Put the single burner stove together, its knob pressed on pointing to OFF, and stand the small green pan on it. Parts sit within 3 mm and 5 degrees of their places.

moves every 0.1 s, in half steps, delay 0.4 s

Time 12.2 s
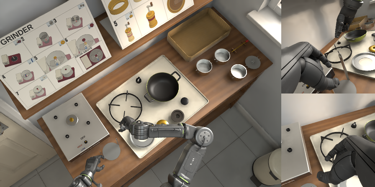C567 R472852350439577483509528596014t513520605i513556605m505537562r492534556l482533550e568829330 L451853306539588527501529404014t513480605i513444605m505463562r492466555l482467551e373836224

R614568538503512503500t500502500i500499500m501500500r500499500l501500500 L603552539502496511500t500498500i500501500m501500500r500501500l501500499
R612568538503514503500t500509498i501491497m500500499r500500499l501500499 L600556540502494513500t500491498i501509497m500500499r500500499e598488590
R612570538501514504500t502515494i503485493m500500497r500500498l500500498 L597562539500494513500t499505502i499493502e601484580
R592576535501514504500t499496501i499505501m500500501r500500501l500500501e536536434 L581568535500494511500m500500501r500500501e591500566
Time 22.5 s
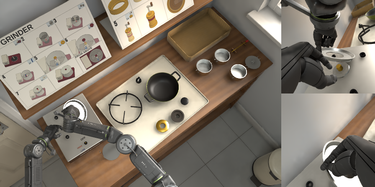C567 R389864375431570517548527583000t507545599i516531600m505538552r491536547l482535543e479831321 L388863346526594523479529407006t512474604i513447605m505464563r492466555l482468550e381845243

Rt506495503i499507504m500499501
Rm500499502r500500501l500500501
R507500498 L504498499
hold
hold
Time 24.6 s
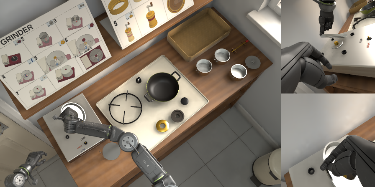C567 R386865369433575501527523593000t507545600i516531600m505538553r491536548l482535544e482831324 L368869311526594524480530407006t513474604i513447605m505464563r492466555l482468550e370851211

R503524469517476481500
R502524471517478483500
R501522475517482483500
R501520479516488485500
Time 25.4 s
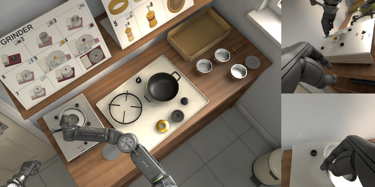C567 R385873359453588497501504600000t507545600i516532600m505538553r491536548l482535544e481831323 L363871301526594523479529407006t513474604i513447605m505464563r492466555l482468550e370852202

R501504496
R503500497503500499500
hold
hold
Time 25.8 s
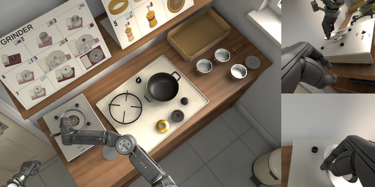C567 R384876358459591502499497600000t507545599i516532601m505538553r491536548l482535544e479832321 L363871301526594523479529407006t513474604i513447605m505464563r492466555l482468550e370852202

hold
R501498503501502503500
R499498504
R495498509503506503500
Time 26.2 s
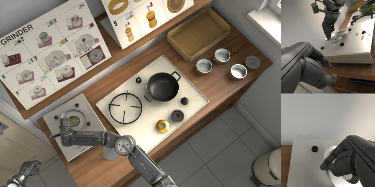C567 R384877358460592504499495600000t507545599i516532601m505538553r491536548l482535544e478832321 L363871301526594523479529407006t513474604i513447605m505464563r492466555l482468550e369852202

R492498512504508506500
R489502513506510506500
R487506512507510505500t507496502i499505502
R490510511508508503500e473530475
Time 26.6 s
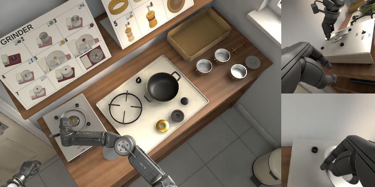C567 R384877358459591505500495600000t507545599i516532601m505538553r491536548l482535544e478832320 L363871301526594523479529407006t513474604i513447605m505464563r492466555l482468550e369852202

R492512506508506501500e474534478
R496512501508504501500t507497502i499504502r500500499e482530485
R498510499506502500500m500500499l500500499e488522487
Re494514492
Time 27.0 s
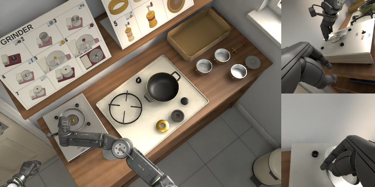C567 R381877361457590510505492600000t506545599i516532601m505538553r491536548l482535544e474834317 L363871301526594523479529407006t513474604i513447605m505464563r492466555l482468550e369852202

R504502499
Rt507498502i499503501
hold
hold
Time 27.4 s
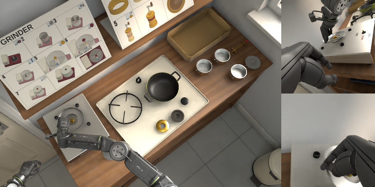C567 R380880362458589514507488599000t506545599i516532601m505538553r491536548l481535543e472838315 L363871301526594523479529407006t513474604i513447605m505464563r492466555l482468550e369852202

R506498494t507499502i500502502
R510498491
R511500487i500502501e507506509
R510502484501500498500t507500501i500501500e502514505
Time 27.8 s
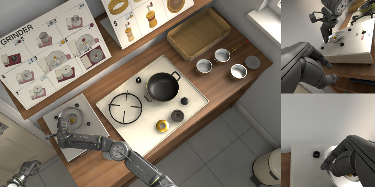C567 R380880362458589515507487599000t506545599i516532600m505538553r491536547l481535543e472839315 L363871301526594523479529407006t513474604i513447605m505464563r492466555l482468550e369852202

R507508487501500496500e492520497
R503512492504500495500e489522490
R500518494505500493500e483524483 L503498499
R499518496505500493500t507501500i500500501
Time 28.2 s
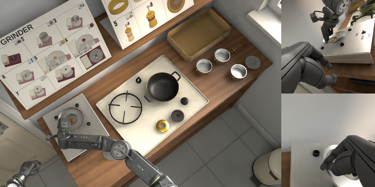C567 R381880360458589515508487599000t507545600i516532601m505538553r491536547l481535543e473839316 L363871301526594523479529407006t513474604i513447605m505464563r492466555l482468550e369852202

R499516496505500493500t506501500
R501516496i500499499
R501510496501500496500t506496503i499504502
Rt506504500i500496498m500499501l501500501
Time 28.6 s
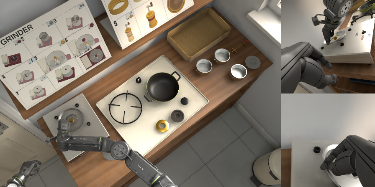C567 R380882359461591517507485599000t507546599i516532600m505538553r491536547l481535543e472842316 L363871301526594523479529407006t513474604i513447605m505464563r492466555l482468550e369852202

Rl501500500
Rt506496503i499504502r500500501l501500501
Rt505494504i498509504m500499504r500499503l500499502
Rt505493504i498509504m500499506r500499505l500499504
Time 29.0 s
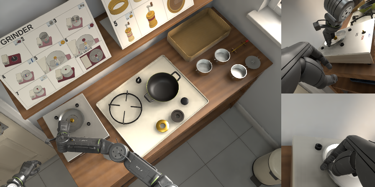C567 R380885359464591518507483598000t507546599i516532601m505538553r491536547l481535543e470844313 L363871301526594523479529407006t513474604i513447605m505464563r492466555l482468550e370852202

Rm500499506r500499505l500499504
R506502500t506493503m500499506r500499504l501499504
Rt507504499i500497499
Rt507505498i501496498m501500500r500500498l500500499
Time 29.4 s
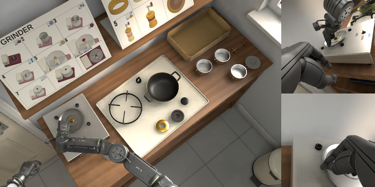C567 R380885358464591518507483598000t507544601i516534602m505537555r492535549l482534545e470844313 L363871301526594523479529407006t513474604i513447605m505464563r492466555l482468550e369852202

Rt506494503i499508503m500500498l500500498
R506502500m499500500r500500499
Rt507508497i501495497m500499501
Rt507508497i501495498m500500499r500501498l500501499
